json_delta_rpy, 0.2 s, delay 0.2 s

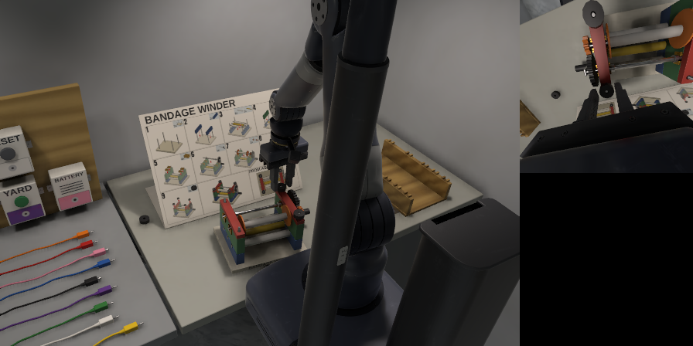R 387 -44 135, 0 0 -100, -3 100 0, 32. Base. Camera -409 462 851, 71 -39 -59, -46 -89 4

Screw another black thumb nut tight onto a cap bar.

{"arm": {"position": {"x": 4.1, "y": -30.8, "z": 7.6}, "rotation": {"roll": 0.0, "pitch": 0.1, "yaw": 12.0}, "grip": 0.42}}
